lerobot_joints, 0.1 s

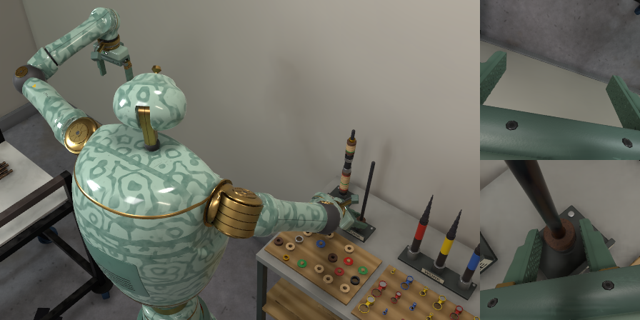R joints 58 29 -102 53 29 -61 -48, 594 -379 53, 60 -48 -64, -63 -78 1, 42. L joints 124 80 -100 103 154 -140 78, 373 459 478, 0 0 -100, 0 100 0, 110. Torso joints 431. Base. Camera -656 -718 1536, 60 40 -69, 55 -84 -1
{"right_j1.pos": 58.1, "right_j2.pos": 28.6, "right_j3.pos": -102.0, "right_j4.pos": 52.9, "right_j5.pos": 29.4, "right_j6.pos": -61.1, "right_j7.pos": -48.1, "right_grip.pos": 38, "left_j1.pos": 124.4, "left_j2.pos": 80.3, "left_j3.pos": -100.1, "left_j4.pos": 103.3, "left_j5.pos": 153.9, "left_j6.pos": -139.8, "left_j7.pos": 78.1, "left_grip.pos": 100, "t1.pos": 431.2, "forward.pos": 0.0, "left.pos": 0.0, "turn_left.pos": 0.0}

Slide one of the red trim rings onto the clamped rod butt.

{"right_j1.pos": 58.4, "right_j2.pos": 30.6, "right_j3.pos": -102.8, "right_j4.pos": 59.5, "right_j5.pos": 30.3, "right_j6.pos": -66.2, "right_j7.pos": -44.6, "right_grip.pos": 38, "left_j1.pos": 124.2, "left_j2.pos": 80.3, "left_j3.pos": -100.1, "left_j4.pos": 103.4, "left_j5.pos": 153.5, "left_j6.pos": -139.4, "left_j7.pos": 77.8, "left_grip.pos": 100, "t1.pos": 432.6, "forward.pos": -0.1, "left.pos": -0.1, "turn_left.pos": 0.0}
